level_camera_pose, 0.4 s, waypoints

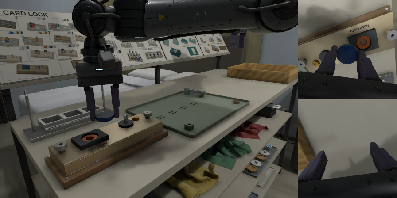R 494 49 1113, 0 100 0, -73 0 -69, 94. L -111 163 431, 1 100 0, -97 1 -23, 44. Base. Camera 271, -1 29 96, 100 3 0
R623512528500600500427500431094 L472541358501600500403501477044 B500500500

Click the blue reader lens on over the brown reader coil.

L463546352500600500403500477034
